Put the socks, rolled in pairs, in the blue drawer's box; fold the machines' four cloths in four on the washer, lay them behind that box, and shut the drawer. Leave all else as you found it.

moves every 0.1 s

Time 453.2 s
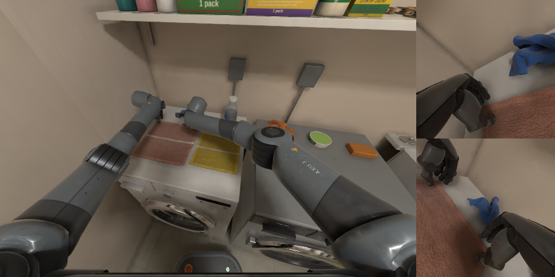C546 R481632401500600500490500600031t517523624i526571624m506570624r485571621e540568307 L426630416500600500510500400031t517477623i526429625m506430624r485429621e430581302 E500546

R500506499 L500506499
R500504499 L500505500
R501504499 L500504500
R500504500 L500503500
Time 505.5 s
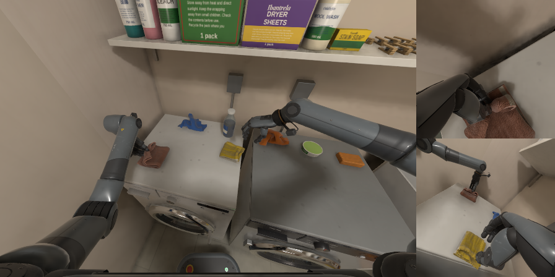C546 R549614358490600502411491545031t517523624i526571625m506571624r485571621e618556271 L414645369562578501577439483000t516460623i524443624m506443624r487449621e421609275 E500546

hold
hold
hold
L500497500
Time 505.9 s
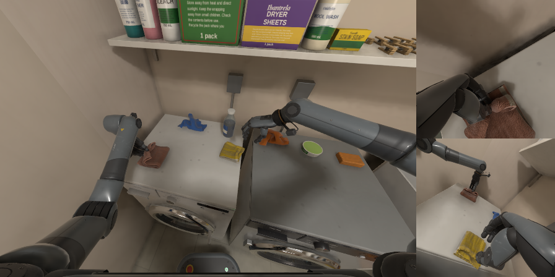C546 R549614358490600502411491545031t517523624i526571625m506571624r485571621e618556271 L414645369562578501578439483000t516460623i524443624m506443624r487449621e420609275 E500546

L500493501
L499490501
L499491501i499518492
L498494501t503479491i499513495m500507497r500498500
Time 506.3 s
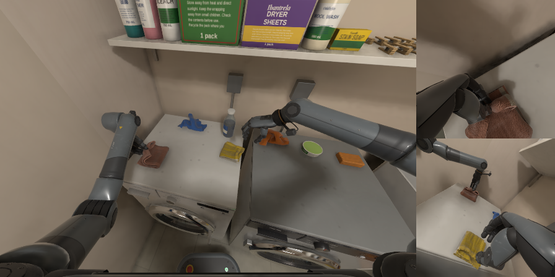C546 R549614358490600502411491545031t517523624i526571625m506571624r485571621e618556271 L414642369562579501578439483000t516460623i524443624m506443624r487449621e420608276 E500546

L497497501t501494498i500505498m500502499r499494500
L496498501501500502500t500510501i501493500m500493500r499491500
L497498500501500503500t500515501i501488500m500489500r499488500
L497499500501500503500t501516501i501488500m500489500
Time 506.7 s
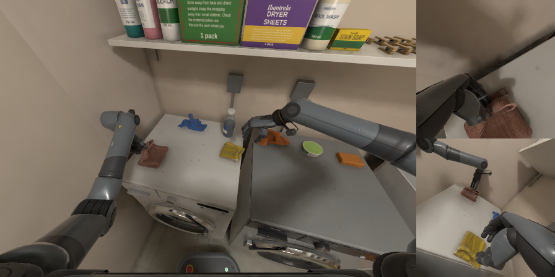C546 R549614358490600502411491545031t517523624i526571625m506571624r485571621e618556271 L413641369560580502579441483013t517467623i525438624m506437624r486441621e420608276 E500546

L497498501501500504500t500504500i500498500m500499500r500496500
L495495501501500506500t500503500i500498500m500498500r499494500
L493492502502500508500t500503500i500497500m500497500r499493500
L493492502503500509500t500504500e493499498
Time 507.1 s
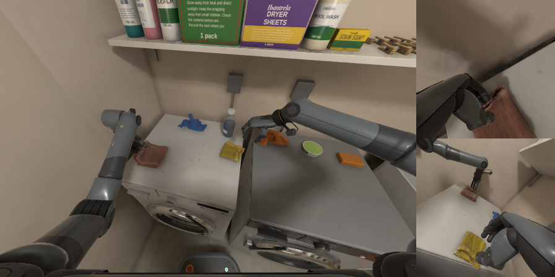C546 R549614358490600502411491545031t517523624i526571625m506571624r485571621e618556271 L410639370553585504584449482026t517475624i525432624m506432625r486432621e419608276 E500546

L494491502503501509500
L499486503505503509500
L504482503508506508500
L507481503509507508500
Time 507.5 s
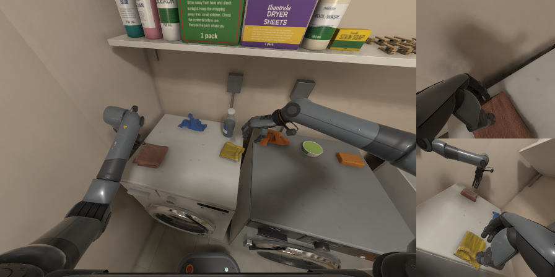C546 R549614358490600502411491545031t517523624i526571625m506571624r485571621e618556271 L409633372541591509589462474031t517477624i526429625m506429625r485429621e416608274 E500546

L507481503508508508500
L510487504507509507500
L513493506506510507500
L515495507506511507500
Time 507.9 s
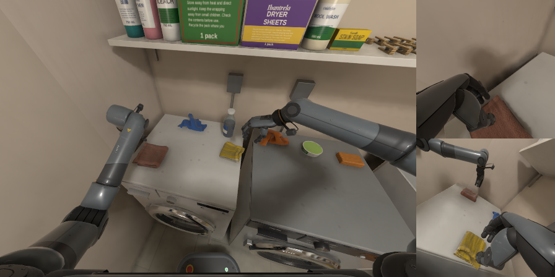C546 R549614358490600502411491545031t517523624i526571625m506571624r485571621e618556271 L413627374532594514588476458031t517477624i526429625m506429625r485429621e415609271 E500546

L515495506506511507500
L515496506506510507500
L514496506505510507500
L514496506505511507500
